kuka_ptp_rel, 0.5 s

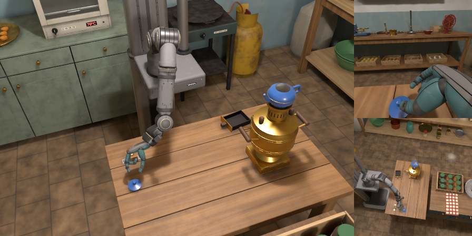R joints 5 53 -13 97 86 -36 24, 549 -267 868, 66 -29 -70, -40 -91 0, 19, tips 12 18 104, 13 61 105, 5 37 62. Torso joints 585. Base. Camera 1352 -336 1867, -70 22 -68, 33 94 -4

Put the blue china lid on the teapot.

PTP_REL {A1 1.89, A2 8.38, A3 0.70, A4 -9.23, A5 0.74, A6 0.53, A7 -1.06}
